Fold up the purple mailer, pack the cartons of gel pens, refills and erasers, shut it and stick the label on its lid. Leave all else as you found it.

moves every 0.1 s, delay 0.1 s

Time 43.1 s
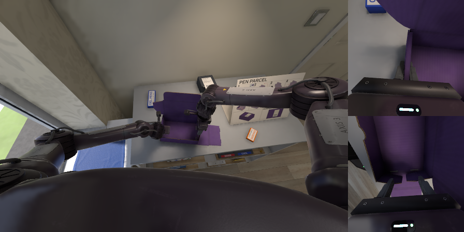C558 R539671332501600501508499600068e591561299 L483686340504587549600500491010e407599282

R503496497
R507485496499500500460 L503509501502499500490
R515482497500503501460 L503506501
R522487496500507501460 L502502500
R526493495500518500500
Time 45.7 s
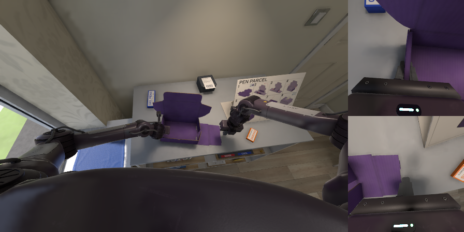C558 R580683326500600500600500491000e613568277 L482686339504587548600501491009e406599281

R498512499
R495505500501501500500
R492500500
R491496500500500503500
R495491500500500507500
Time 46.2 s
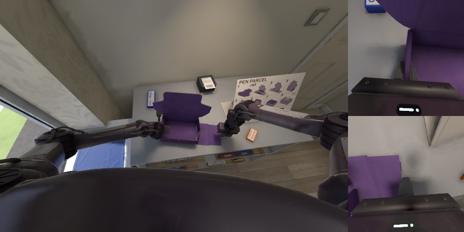C558 R578688327500600500599500490000e610572279 L482686339504587549600501491009e406598281

R494485500501499512500e512490490
R493481499502499515500
R491478499502500516500
R487478500502500516500
R481482501501500514500
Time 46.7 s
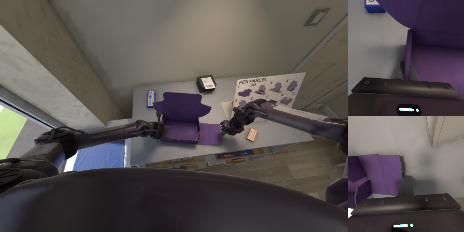C558 R576681327480598502597520490000e617568272 L482686339504587548600501491009e406598281

R476487502501500511500
R470493502503500507500
R469497503505501504500
R470492504507503501500
R473485504509504498500
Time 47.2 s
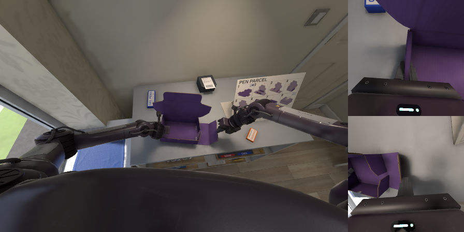C558 R564675328464593507593537491000e619568268 L482686339504587548600501491009e406599281

R474481505512504495500e502496499
R476481505513504494540
R484486504509503496540
R493494502503502499540
R499499501500501500540
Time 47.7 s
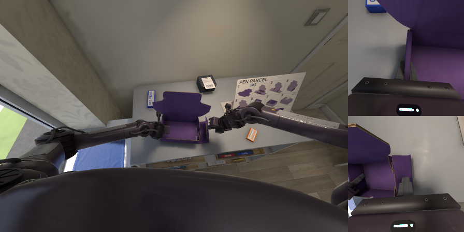C558 R552667331472592527595531491000e621567267 L482686339503587548600501492009e407599281

R500500500500500500540
R499500499501500500540 L502502499502501499500
R499500499500500500540
hold
hold
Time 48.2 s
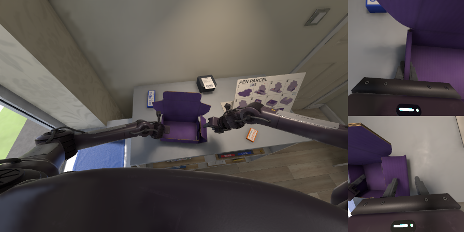C558 R552667330473592527595531491055e620567267 L482686339503588548600501492009e406599281

hold
hold
R500500500
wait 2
R484501503507502501500
R470502506513504502500
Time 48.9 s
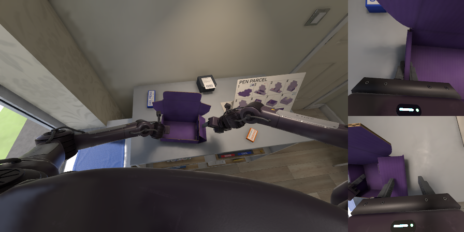C558 R551667331472592528595531491066e620567267 L482686339503588548600501492009e406599281

R466505505514505503500
R470509505512505503500e490516506 L502502499
R476514504509503501500
R482516503507502497500
R489517501504502492500
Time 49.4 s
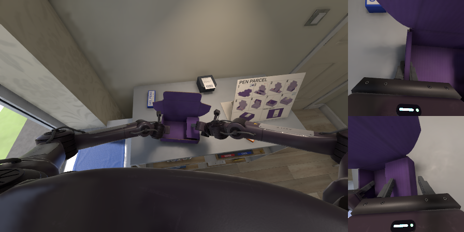C558 R536672334473582550593536491066e616575269 L482686339503588548600501492009e407599281

R495517500501501487500
R503516499500500483500
R509514499499500482500
R513515499498500483500e482508514
R512515501499500486460e483508512
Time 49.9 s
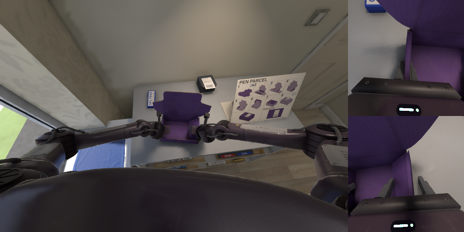C558 R536681334496586551599510491066e607582276 L483686339504588548600501492009e407599281

R507509501499500492460e489506507
R502503499499500497460
hold
R501500499501501500460
R501499500501501500460
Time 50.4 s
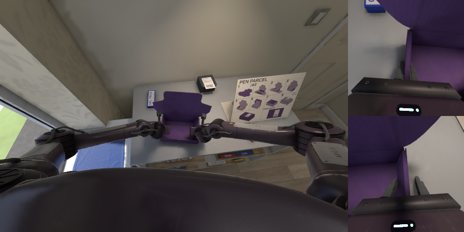C558 R538684334505587550600500491041e602584279 L483686339504588548600500491009e407599281

R503500500500500500466
L497502500
hold
R502500499
hold
